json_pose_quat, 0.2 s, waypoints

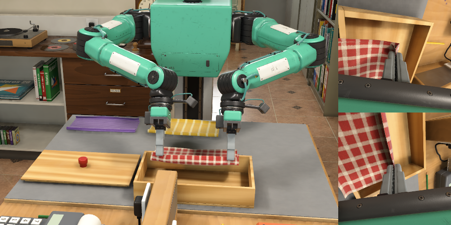R 818 -28 111, 50 3 -87, 87 1 50, 2. L 816 172 108, 50 0 -87, 87 1 50, 2. Base. Camera 2014 151 711, -92 -12 -37, -12 99 0
{"right": {"position": [0.818, -0.028, 0.111], "rotation": [0.174, 0.676, 0.691, 0.190], "gripper": 0.002}, "left": {"position": [0.816, 0.172, 0.108], "rotation": [0.182, 0.679, 0.688, 0.182], "gripper": 0.002}, "base": [0.000, 0.000, 0.000]}

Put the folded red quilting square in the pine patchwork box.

{"right": {"position": [0.849, -0.025, 0.082], "rotation": [0.188, 0.668, 0.689, 0.210], "gripper": 0.000}, "left": {"position": [0.848, 0.175, 0.080], "rotation": [0.197, 0.674, 0.682, 0.201], "gripper": 0.000}}
